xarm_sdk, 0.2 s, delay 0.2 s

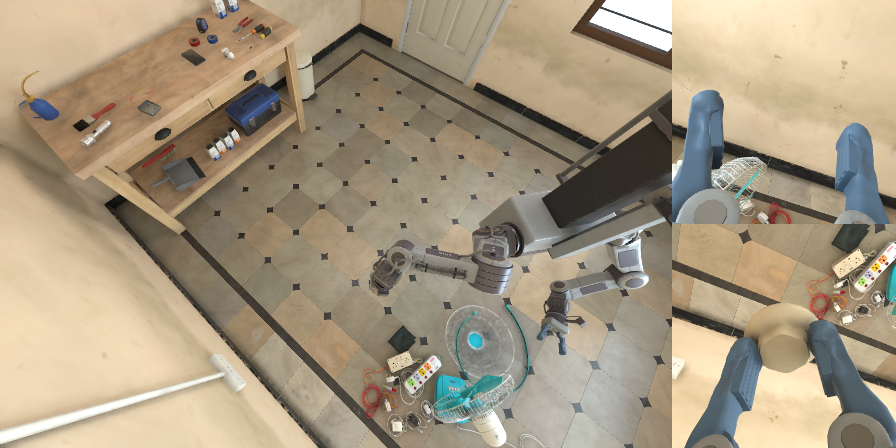R 97 -592 997, 0 0 -100, 22 98 0, 30. L 389 20 824, 71 -69 15, -70 -71 9, 72. Base. Camera 242 -763 1884, -41 7 -91, 17 98 0
right.set_servo_cartesian([97.2, -591.6, 996.8, 179.9, 0.2, 167.4])
right.set_gripper_position(355)
left.set_servo_cartesian([388.7, 20.2, 823.6, 29.3, -79.9, 106.3])
left.set_gripper_position(847)
base.move(0.0, 0.0, 0.0)

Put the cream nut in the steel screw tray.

right.set_servo_cartesian([96.5, -591.8, 997.2, 179.9, 0.2, 167.4])
right.set_gripper_position(250)
left.set_servo_cartesian([387.9, 20.0, 823.4, 29.5, -79.9, 106.1])
base.move(-24.0, -19.5, 0.0)
